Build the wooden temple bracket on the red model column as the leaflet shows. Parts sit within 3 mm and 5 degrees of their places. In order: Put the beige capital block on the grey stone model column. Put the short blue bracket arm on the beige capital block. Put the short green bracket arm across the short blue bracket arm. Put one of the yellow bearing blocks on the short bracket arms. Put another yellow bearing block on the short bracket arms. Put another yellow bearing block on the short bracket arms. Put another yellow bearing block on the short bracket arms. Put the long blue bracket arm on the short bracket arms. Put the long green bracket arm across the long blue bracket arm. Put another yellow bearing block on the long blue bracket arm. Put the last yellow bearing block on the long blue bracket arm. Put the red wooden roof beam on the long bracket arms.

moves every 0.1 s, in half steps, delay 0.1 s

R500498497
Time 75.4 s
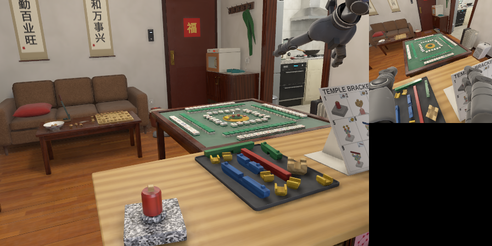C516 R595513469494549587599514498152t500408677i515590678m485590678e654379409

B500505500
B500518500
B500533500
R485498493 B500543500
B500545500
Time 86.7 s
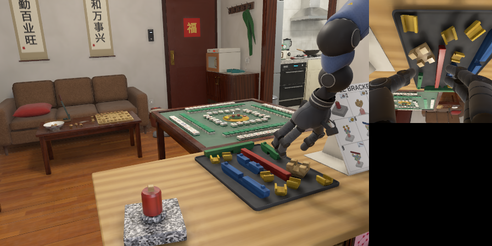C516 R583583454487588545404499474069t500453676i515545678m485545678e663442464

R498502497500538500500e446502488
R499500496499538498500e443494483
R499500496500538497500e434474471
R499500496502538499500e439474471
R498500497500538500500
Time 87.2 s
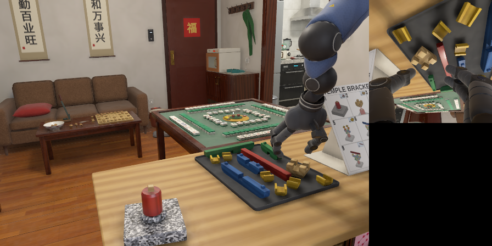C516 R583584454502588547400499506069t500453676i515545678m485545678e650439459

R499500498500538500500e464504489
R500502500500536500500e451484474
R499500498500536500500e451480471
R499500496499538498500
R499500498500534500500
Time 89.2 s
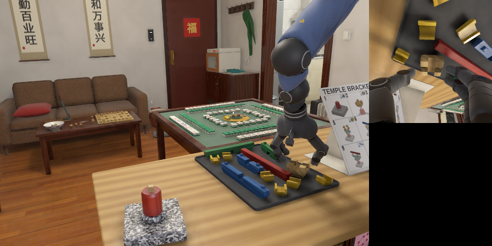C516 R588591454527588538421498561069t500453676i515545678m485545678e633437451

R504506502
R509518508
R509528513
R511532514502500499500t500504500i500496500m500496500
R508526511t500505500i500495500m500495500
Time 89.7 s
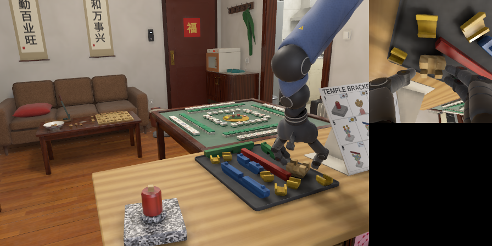C516 R589595457527588538421498561069t500453676i515545678m485545678e633440453

R505518506e498514504
R504508502500500500500t500500501i500499500m500500501
Rt500505500i500496500m500496500
R499498498t500512498i500491499m500491499
Rt500514497i500490498m500489498
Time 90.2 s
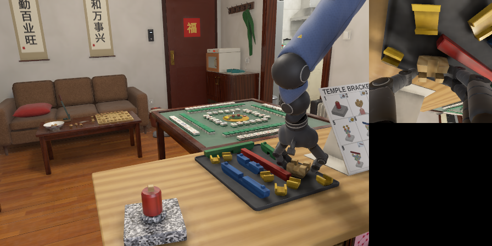C516 R591599458528588538421499561056t500461676i515539678m485539678e633443454

Rt500517496i500486497m500487497
R499494498t500518496i500485497m500486497
R500482497t500519495i500484497m500485497
R498466497t500519495
R491456492500498500500i500484497m500485497
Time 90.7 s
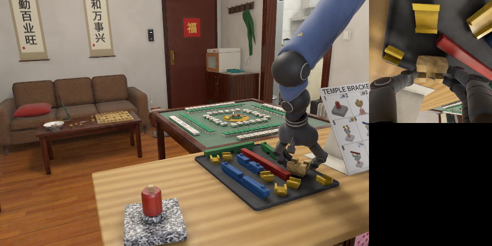C516 R591597459528588538421498561052t500463676i515537678m485537677e634442454

R483450487500496500500
R473454483501486502500e494464482
R465460479502478503500
R455464473502472506500
R453470470502468506500
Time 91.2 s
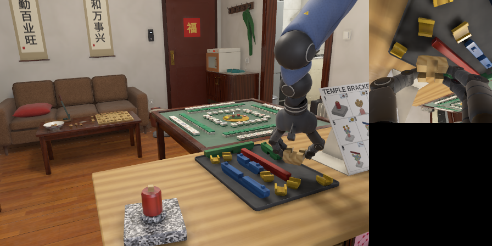C516 R584585455521588542414496551052t500463676i515537678m485537677e634432450

R454476472503466508500
R453480470503464510500e506482495
R451482471503464510500e510482497
R451484471503464510500e513488501
R452486468502464509500e516492505
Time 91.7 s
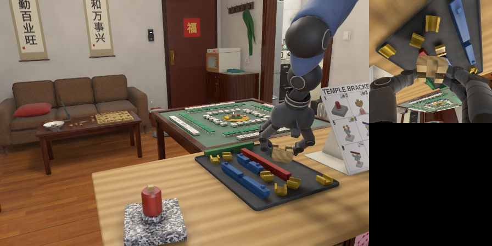C516 R570580448499588548403488519052t500463676i515537678m485537677e633426447

R450486470502462509500e514498505
R449486471502462506500e511500504
R449486471502462503500e511498504
R445486469504464502500e505498504
R443486467503464500500e497504500
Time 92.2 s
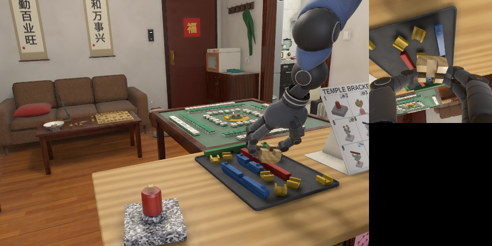C516 R556577440478587545403484484052t500463676i515537678m485537677e635424446

R442486468503462498500e496500498
R442484468505462496500e494498495
R442484468505462496500e492500496
R443486467505464496500e493500498
R445486469506464498500e492502496
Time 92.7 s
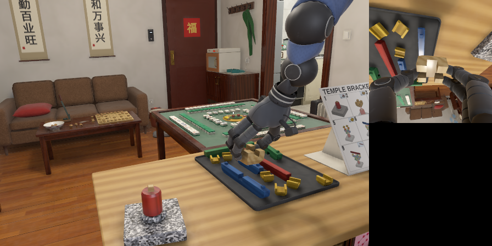C516 R540574431466586539414488451052t500463676i515537678m485537677e631423444

R443486467506464498500e491502494
R442484468506464498500e490502497
R442484468506462498500e490502497
R442486468508462497500e489502496
R443486467508464497500e488504494
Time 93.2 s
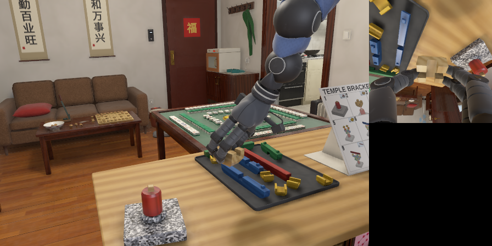C516 R524570423457585531436495424052t500463676i515537678m485537677e627422441

R442484468506464498500e488504494
R441484467503462498500e488502494
R439484468503462498500
R439484468503464498500
R439484468500464497500e499536518
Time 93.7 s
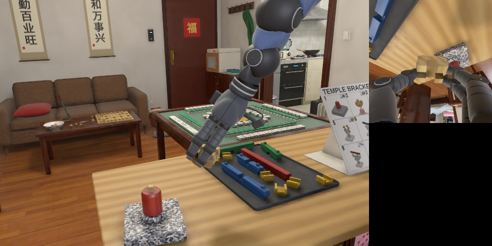C516 R507567414451585519466501406052t500463676i515537678m485537677e622421437

R440484470499462496500e502544526
R441484471498462497500e491532512
R440484470498464497500e479518495
R437488465496464495500e469518488
R434490464496464498500e464520485
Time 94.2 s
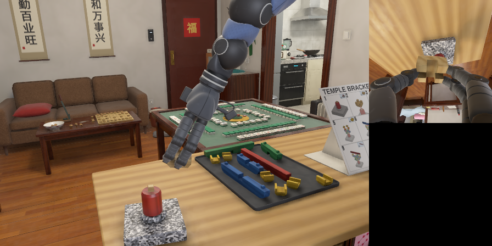C516 R489563405453588498504500400052t500463676i515537678m485537677e616428437

R436496467497472500500
R446504470497482500500
R462510478500490500500e473542500
R479514485e489550516
R494510495e498534514
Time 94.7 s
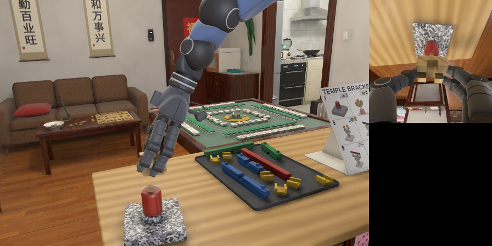C516 R476565398455589489520498402052t500463676i515537678m485537677e608434434

hold
hold
R502496496
R500498497
R500502497
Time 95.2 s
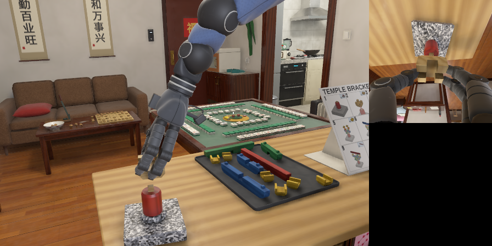C516 R476566398454588490520499402052t500463676i515537678m485537677e608438435

R499506498
R499508498
R500508497499500498500
R502508496
R500510497502500499500
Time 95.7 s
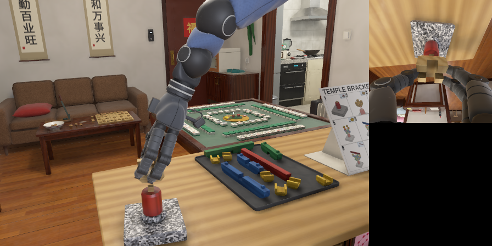C516 R475569398455589489519498402052t500463676i515537678m485537677e607440435

R500510497502500499500
R500508497
R500508497
R502506499502500499500
R502506499
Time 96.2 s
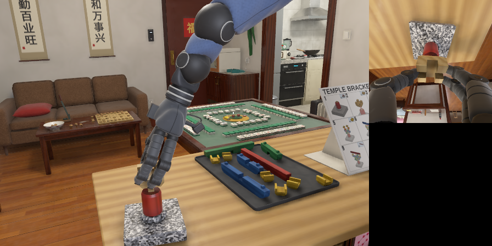C516 R475572397456589490520498402052t500463676i515537678m485537677e605442435

R502504499
R502504499e503522510
R500504500e505532516
R503506500e505532516
R502506499e504524512
